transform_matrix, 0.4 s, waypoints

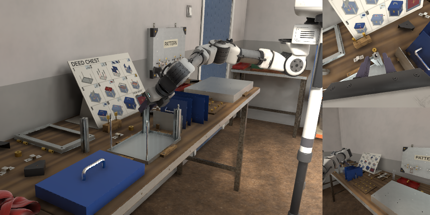R 682 541 107, 68 -19 -70, -27 -96 0, 36. Base. Camera 87 1513 445, 46 -84 -28, -88 -48 2
matrix: 0.677 -0.271 0.684 0.682 -0.194 -0.963 -0.190 0.541 0.710 -0.004 -0.704 0.107; gripper: 0.036
base: 0.000 0.000 0.000

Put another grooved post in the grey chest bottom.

matrix: 0.759 -0.157 0.632 0.676 -0.117 -0.988 -0.104 0.542 0.640 0.005 -0.768 0.173
